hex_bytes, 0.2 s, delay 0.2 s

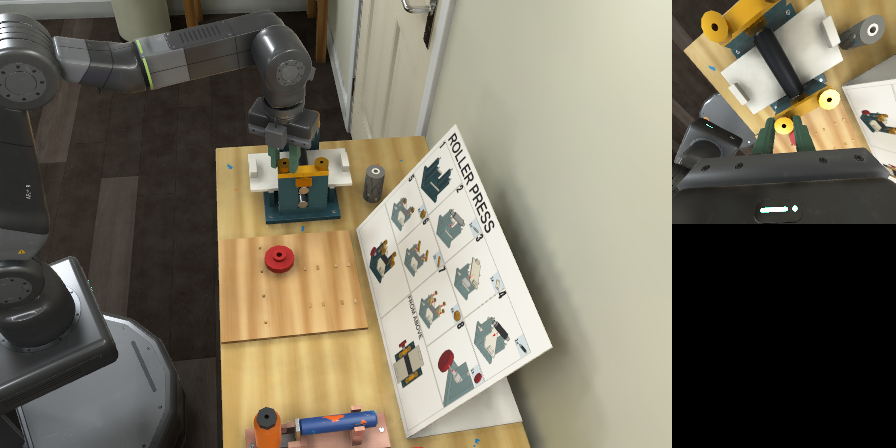R -54 785 781, 0 100 0, 95 0 -32, 25. Base. Camera 937, 4 77 63, 100 -5 0

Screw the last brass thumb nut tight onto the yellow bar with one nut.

8068008027FC814D67FFC800800800
